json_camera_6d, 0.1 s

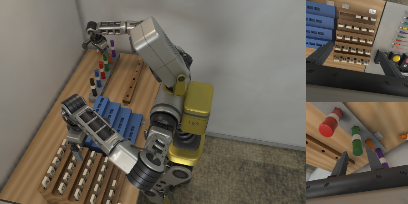R -299 -297 1600, 18 52 84, -72 -52 47, 44. L -238 152 936, 0 67 74, -26 72 -65, 110. Base. Camera 1159, 0 -67 -74
{"right": {"position": [-0.299, -0.297, 1.600], "rotation": [-0.675, 0.683, -0.279, -0.716, -0.517, 0.469], "gripper": 0.044}, "left": {"position": [-0.238, 0.152, 0.936], "rotation": [0.966, 0.193, -0.173, -0.259, 0.718, -0.646], "gripper": 0.110}, "base": [0.000, 0.000, 0.000]}

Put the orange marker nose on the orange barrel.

{"right": {"position": [-0.279, -0.303, 1.570], "rotation": [-0.521, 0.755, -0.397, -0.846, -0.396, 0.356], "gripper": 0.044}, "left": {"position": [-0.238, 0.152, 0.936], "rotation": [0.966, 0.193, -0.172, -0.259, 0.718, -0.646], "gripper": 0.110}, "base": [0.000, 0.000, 0.000]}
